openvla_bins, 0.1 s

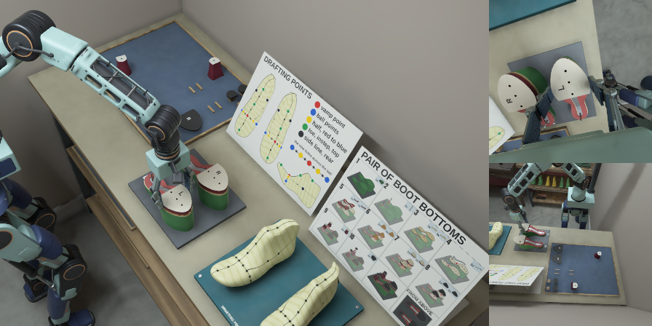R -193 85 1488, -1 64 77, -80 46 -39, 81. Base. Camera 1323, 1 -64 -77

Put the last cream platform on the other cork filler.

128 129 128 128 128 128 169 128 128 128
